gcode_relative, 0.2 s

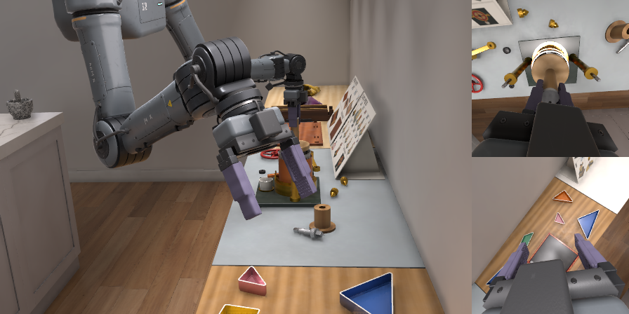R 407 -597 475, 39 -38 -84, -69 -72 0, 94. L 401 599 277, 0 -1 -100, -26 -97 1, 30. Base. Camera 446 -1285 758, -13 94 -30, 99 12 -5

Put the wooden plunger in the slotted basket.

T2 G91 G1 X-1.2 Y0.6 Z-15.7 A0.0 B0.0 C0.0 S0.3
